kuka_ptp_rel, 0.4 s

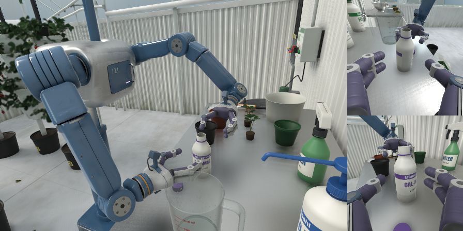R joints 109 39 88 75 -84 -72, 567 -242 96, 42 91 1, 91 -42 0, 71, tips 0 -45 145, 12 43 146, -12 43 147. L joints 106 -10 60 81 -81 -45, 611 -89 121, -17 -95 -27, -98 17 0, 73, tips 0 46 145, 12 -44 146, -12 -44 146. Torso joints 779. Camera 760 -716 451, -40 83 -39, 91 40 -8

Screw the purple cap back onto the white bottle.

R: PTP_REL {A1 9.37, A2 10.15, A3 0.99, A4 -15.48, A5 6.07, A6 -4.97}
R: GRIP(53.6)
R: SET_thumb({thumb_x 0.0, thumb_y 4.0, thumb_z -0.3})
R: SET_index({index_x 0.0, index_y -2.0, index_z 0.0})
R: SET_middle({middle_x 0.0, middle_y -2.0, middle_z 0.0})
L: PTP_REL {A1 -0.29, A2 0.15, A3 -0.42, A4 -0.14, A5 -0.11, A6 0.21}
L: GRIP(73.0)
